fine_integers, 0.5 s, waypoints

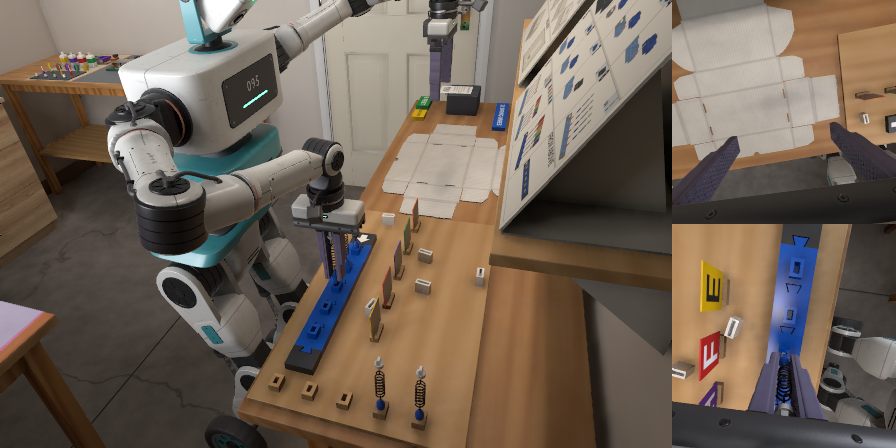R 368 -163 74, 1 0 -100, -100 -3 -1, 15. L 466 362 284, 0 0 -100, 0 -100 0, 128. Base. Camera 692 -838 700, -35 75 -56, 93 37 -8
36767,-16261,7387,-22476,21890,-62,1472,46622,36215,28421,31403,35,9,12800,0,0,0

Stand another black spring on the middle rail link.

36816,-16190,6939,-22726,21736,-69,0,46625,36215,28386,31402,34,2,12800,0,2,1
